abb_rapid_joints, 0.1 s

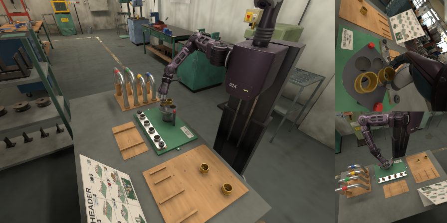R joints 85 123 -124 117 111 -26 -68, 217 -424 168, 7 -11 -99, 83 56 0, 35, tips 13 15 104, 20 62 105, 5 62 105, -8 35 47, -18 35 43. Torso joints 762. Base. Camera 785 266 741, -53 -60 -60, -76 65 1
MoveAbsJ [85.2,122.6,-123.5,116.8,111.1,-26.0,-68.2], vmax, fine, tool0;
g_MoveTo 34.8;
Set_thumb [12.7,14.6,104.5];
Set_index [19.7,61.7,105.5];
Set_middle [4.8,62.3,105.3];
Set_ring [-8.1,35.2,47.1];
Set_little [-18.2,34.6,42.7];
Set_torso [761.6];
Set_base [0.0,0.0,0.0];

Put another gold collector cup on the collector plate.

MoveAbsJ [85.7,123.3,-124.1,116.2,111.6,-25.7,-69.0], vmax, fine, tool0;
g_MoveTo 20.1;
Set_thumb [12.9,26.9,102.5];
Set_index [19.2,56.4,104.6];
Set_middle [4.8,57.1,104.3];
Set_ring [-8.3,35.1,47.1];
Set_little [-17.9,34.7,42.6];
